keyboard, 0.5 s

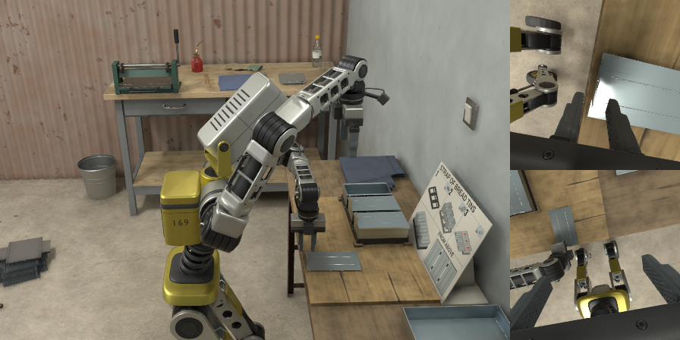R 244 576 1324, 0 100 0, 4 0 -100, 110. L 157 1017 1476, 0 100 0, 100 0 -1, 28. Base. Camera 1095, -1 44 90, 100 2 0

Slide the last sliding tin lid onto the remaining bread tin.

L> f28
